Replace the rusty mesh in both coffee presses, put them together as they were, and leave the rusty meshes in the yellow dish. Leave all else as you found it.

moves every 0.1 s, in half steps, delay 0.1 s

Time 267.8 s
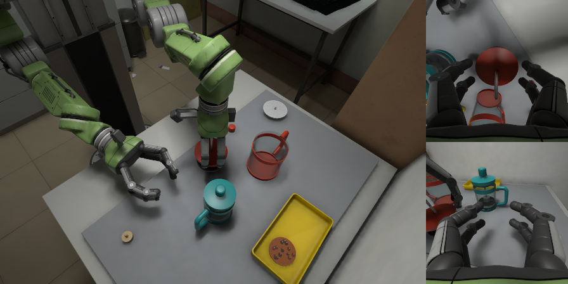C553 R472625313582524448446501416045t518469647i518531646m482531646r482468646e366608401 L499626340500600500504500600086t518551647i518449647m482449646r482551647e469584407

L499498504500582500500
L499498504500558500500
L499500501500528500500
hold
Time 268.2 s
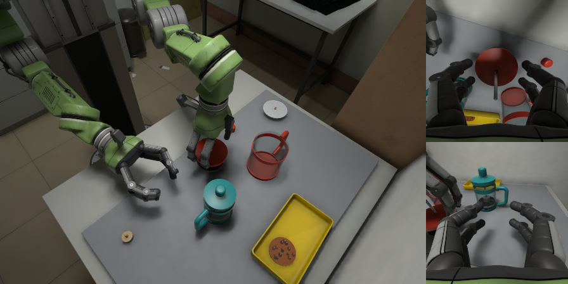C553 R472625313582524448446501416045t518469647i518531646m482531646r482468646e366608401 L499626340500600500554500584086t518551647i518449647m482449646r482551647e469585407

hold
hold
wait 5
L500504503
L500512503
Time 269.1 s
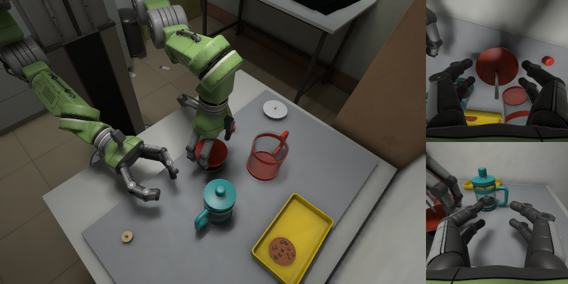C553 R472625313582524448446501416045t518469647i518531646m482531646r482468646e366608401 L499626340500600500554500584086t518551647i518449647m482449646r482551647e469585407

L499520504
L500520503
L500516503
hold
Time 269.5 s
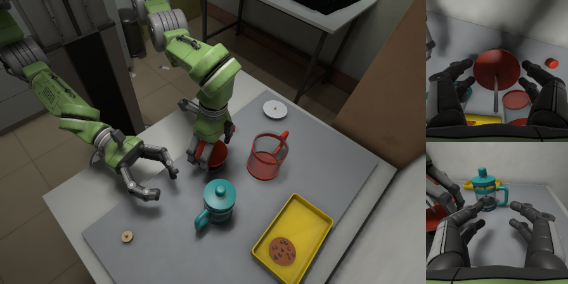C553 R472625313582524448446501416045t518469647i518531646m482531646r482468646e366608401 L499630340500600500554500584086t518551647i518449647m482449646r482551647e469587408

hold
hold
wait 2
L499496501
hold
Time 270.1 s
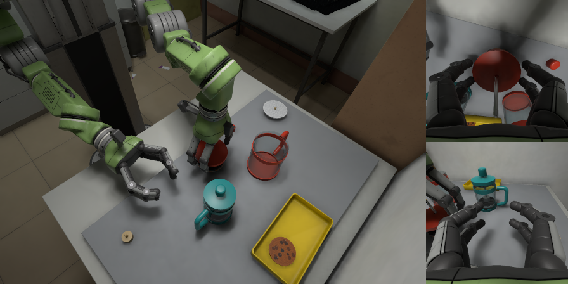C553 R472625313582524448446501416045t518469647i518531646m482531646r482468646e366608401 L499630340500600500554500584086t518551647i518449647m482449646r482551647e469588408

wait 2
Lt500495500i500505500m500506500r500494500
Lt500489500i500511500m500511500r500489500
Lt500497500i500505500m500505500r500495500
Lt500496500i500508500m500509500r500492500
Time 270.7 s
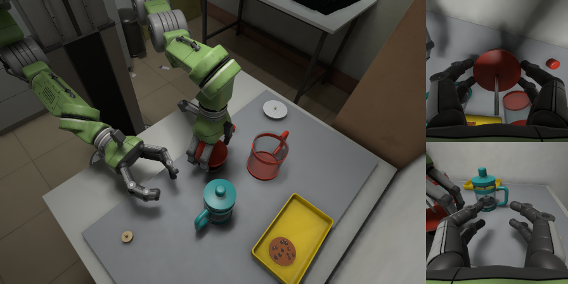C553 R472625313582524448446501416045t518469647i518531646m482531646r482468646e366608401 L499630340500600500554500584077t518547647i518453647m482453646r482547647e469588408

Lt500493500i500511500m500515500r500488500
Lt500492500
Lm500513499
Li500509499
Lr500488499
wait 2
Rt500504500i500496500m500496500r500505500 L499490504
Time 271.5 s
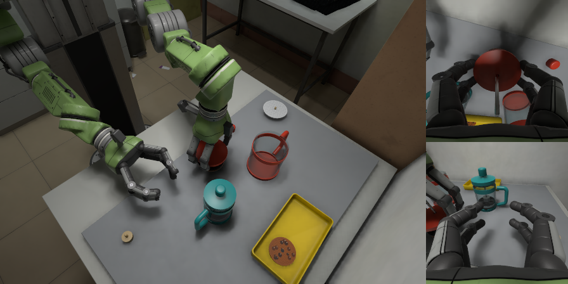C553 R472625313582524448446501416045t518469647i518531646m482531646r482468646e366608401 L499630340500600500554500584074t518546647i518456647m482455647r482546647e469588408

Rt500509498i500488498m500488498r500513498 L499478504
Rt500502500i500499500m500499500r500501500 L499466501
Rt500505499i500494499m500494499r500506499 L499454501
Rt500498501i500503501m500502501r500497501 L500444503
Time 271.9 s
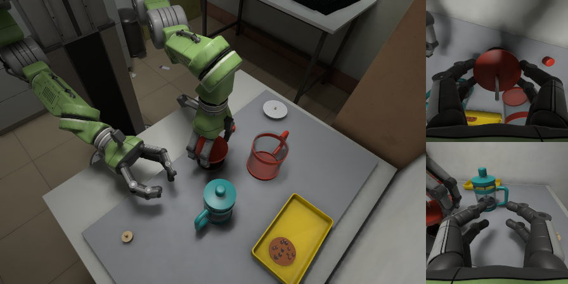C553 R472625313582524448446501416035t518474646i518525646m482526646r482475646e366608401 L499623340500600500554500584074t518546647i518456647m482455647r482546647e469583407

Ri500502501m500501501 L500434503
L499430501
L500432503
L507442510
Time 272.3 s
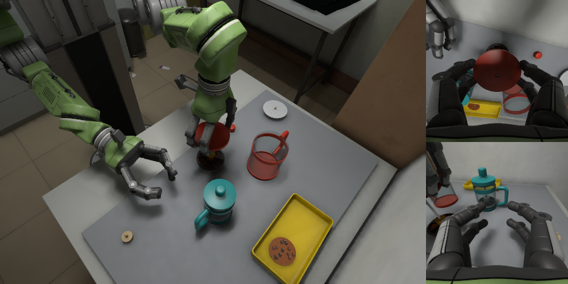C553 R472625313582524448446501416037t518474647i518526647m482526647r482474646e366608401 L499611340500600500554500584074t518546647i518456647m482455647r482546647e469574407

L515452519
L530470534
R500498506 L547482549
R505500517499496501500e499510501 L560490559
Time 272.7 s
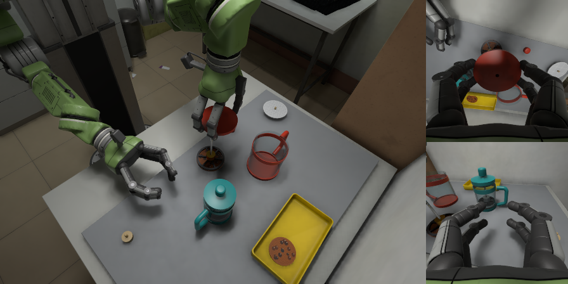C553 R472625313582524448446501416037t518473647i518527647m482526647r482473646e366608401 L504602345500600500554500584074t518546647i518456647m482455647r482546647e471566409

R511500531499490501500 L564490563
R518502547500482500500 L564488563
R522504560500476500500 L564486563
R523504567499474499500 L570486558500506500500
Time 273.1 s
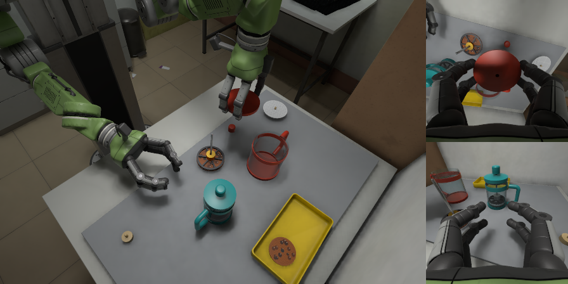C553 R475626321586524456454500411037t518473647i518527647m482526647r482473646e365610402 L518600358500600500554500584074t518546647i518456647m482455647r482546647e476565416

R524504568500474500500 L578484547500516500500
R524506566500474500500 L587482527501528499500
R529506561500474500500 L592480512501538499500
R536508546500476500500 L593480502500542497500
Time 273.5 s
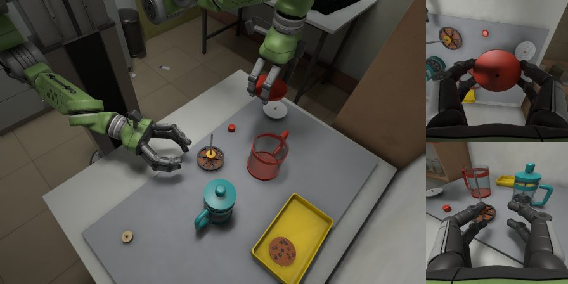C553 R481627336593524473472499404037t518473647i518527647m482526647r482473646e363612402 L537596366499600500567500574074t518546647i518456647m482455647r482546647e485562418

R543510528500478500500 L588480496499542499500
R539510509501484499500 L567484497499534499500e550480483
R530506499501492499500 L542488498497524497500e530484491
R514502497500496500500 L518492499499512496500
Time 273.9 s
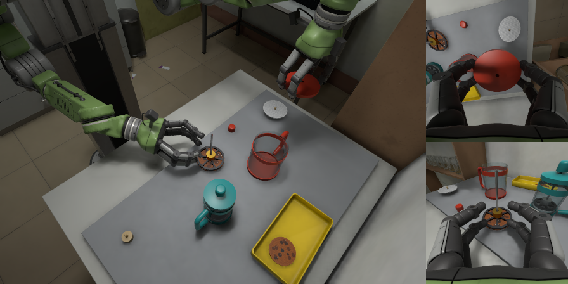C553 R490629341596524486485500401037t518473647i518527647m482526647r482473646e368615398 L554593366498600501585501553074t518546647i518456647m482455647r482546647e499557414

L503494500
hold
hold
hold
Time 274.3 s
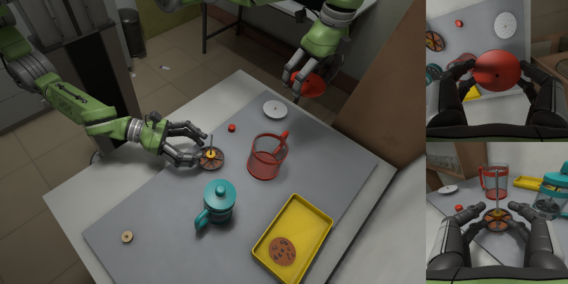C553 R491629341596524487486500401037t518473647i518527647m482526647r482473646e370616396 L556593365500600500586500550074t518546647i518456647m482455647r482546647e501556413

hold
R500500500
L497500500
hold
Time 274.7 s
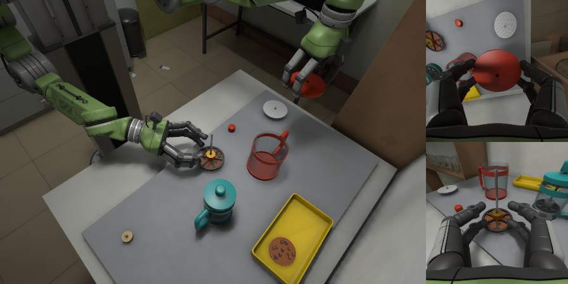C553 R491630341596524487486500401037t518473647i518527647m482526647r482473646e370616396 L556593365500600500586500550074t518546647i518456647m482455647r482546647e501556413

hold
hold
R508498500t500502500i500498500m500498500r500502500 L497498503
R518498499t500505498i500493498m500493498r500507498
R524498496t500501500i500498500m500499500r500502500
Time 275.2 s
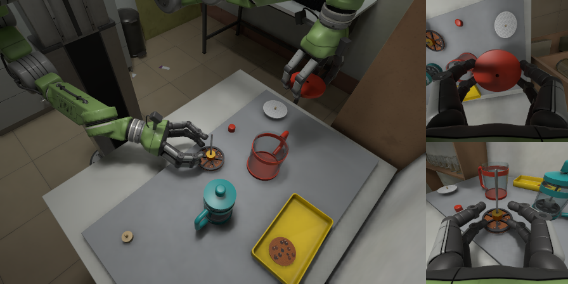C553 R492630341596524487486500401037t518474647i518526647m482526647r482474646e370616396 L556593365500600500586500550074t518546647i518456647m482455647r482546647e501556413

R526500498
R521504499m500502501
R513506499
R503504500i500501500
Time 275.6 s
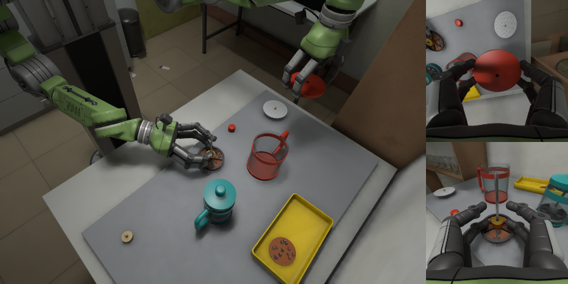C553 R498630340596524487486500401033t518475647i518524647m482525647r482476646e375617392 L556593365500600500586500550074t518546647i518456647m482455647r482546647e501556413

Rr500499500
hold
hold
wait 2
R500498500t500506500i500494500m500494500r500505500
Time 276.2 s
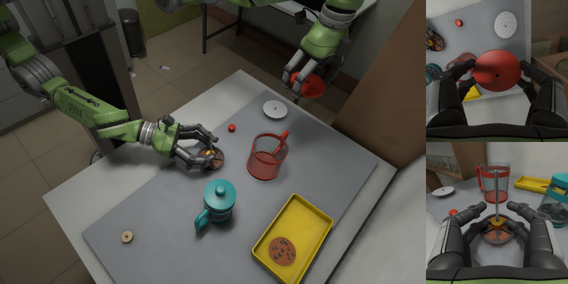C553 R498631340596524487486500401034t518475647i518525647m482525647r482475646e375617392 L556593365500600500586500550074t518546647i518456647m482455647r482546647e501556413

R503498500t500511500i500490500m500490500r500510500
Rt500504499i500495499m500495499r500505499
Rt500501500i500499500m500499500r500501500
Rt500503500i500497500m500499500r500499500
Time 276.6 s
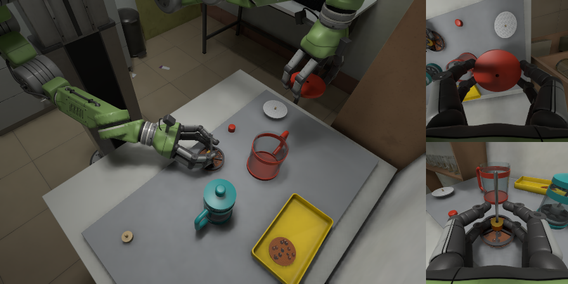C553 R499631339596524487486500401020t518482646i518518646m482519647r482481646e375617392 L556593365500600500586500550074t518546647i518456647m482455647r482546647e501556413

Rt500504499i500495499m500494498r500505499
Rt500504499r500506499
Rt500502499i500496498m500494498
Rr500505499
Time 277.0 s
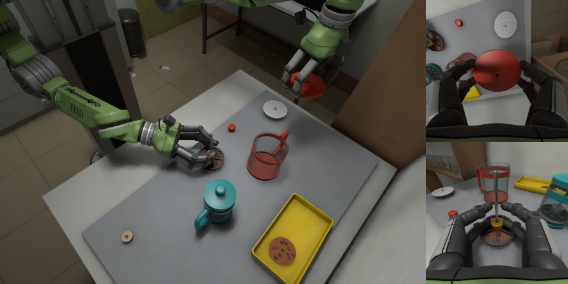C553 R499631339596524487486500401012t518486646i518514645m482518646r482482646e375617392 L556593365500600500586500550074t518546647i518456647m482455647r482546647e501556413

Rt500501500i500499500
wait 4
R497498503
hold
hold
hold
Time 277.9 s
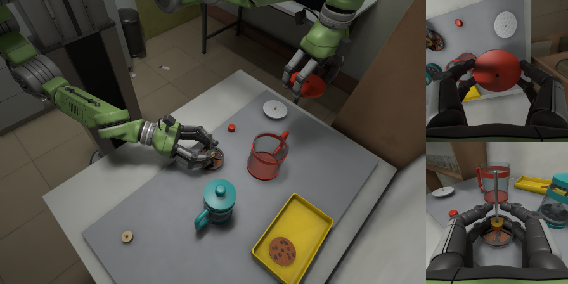C553 R499631340596524487486500401010t518487645i518513645m482518646r482482646e375617392 L556593365500600500586500550074t518546647i518456647m482455647r482546647e501556413

R497492500
R497482500
R499472501
R499466501
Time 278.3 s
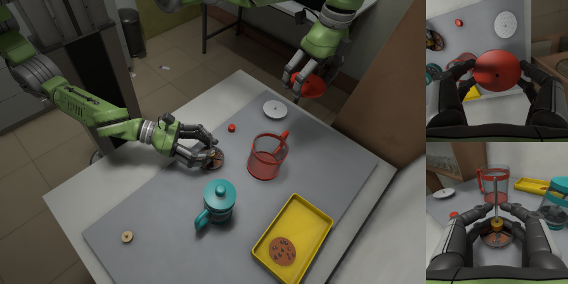C553 R499627340596524487486500401010t518487645i518513645m482518646r482482647e375616392 L556593365500600500586500550074t518546647i518456647m482455647r482546647e501556413

R499456501
R499444501
R499440501
R499440501
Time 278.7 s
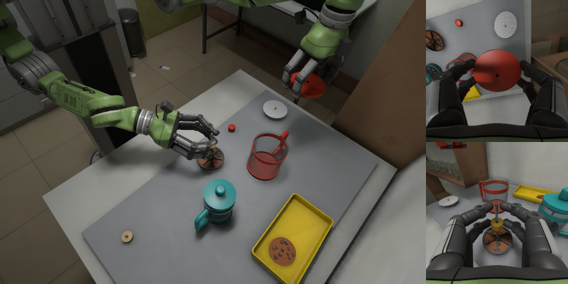C553 R499618340596524487486500401010t518487645i518513645m482518646r482482647e375613392 L556593365500600500586500550074t518546647i518456647m482455647r482546647e501556413

R499438501
R497440500e510492493
R497452500e510498493
R499462501
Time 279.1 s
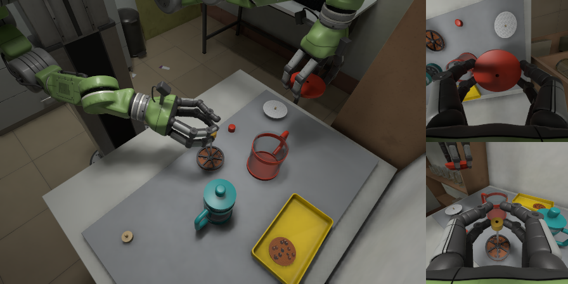C553 R499604339596524487486500401010t518487645i518513645m482518646r482482647e377610390 L556593365500600500586500550074t518546647i518456647m482455647r482546647e501556413

R499478501
hold
hold
R487498490500506500500
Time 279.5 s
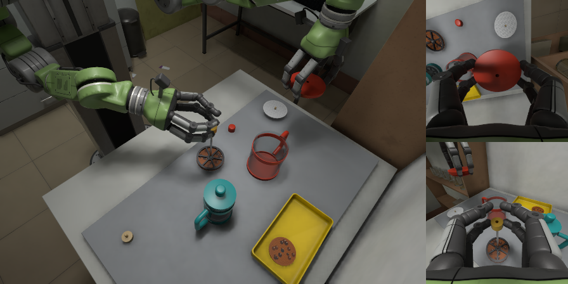C553 R499602340596524487486500401010t518487645i518513645m482518646r482482647e378609390 L556593365500600500586500550074t518546647i518456647m482455647r482546647e501556413

R475498474500514500500
R461498454500522500500
R450498440500528500500
R446506435500530500500
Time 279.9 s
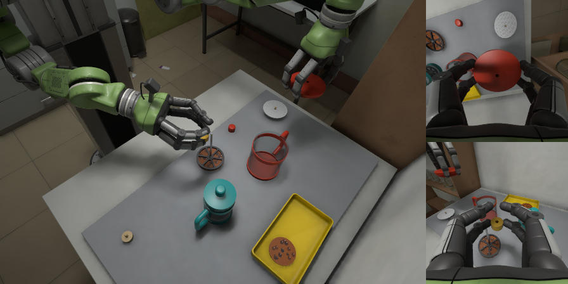C553 R493602332594525475474500403010t518487645i518513645m482518646r482482647e376609392 L556593365500600500586500550074t518546647i518456647m482455647r482546647e501556413

R447516437499530499500
R452536441499528499500
R459554448500524500500
R468570461500518500500
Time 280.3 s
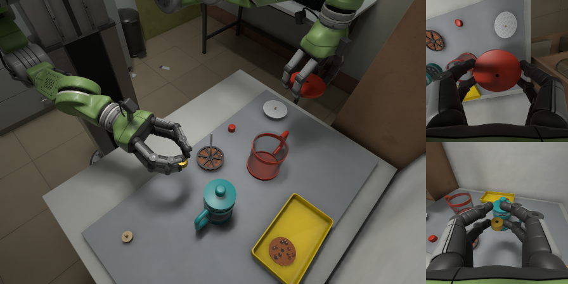C553 R482607317587524456455500411010t518487645i518513645m482518646r482482647e372609395 L556593365500600500586500550074t518546647i518456647m482455647r482546647e501556413

R477576470500514500500
R479576476500512500500
R479574478500512500500
R483564483500510500500
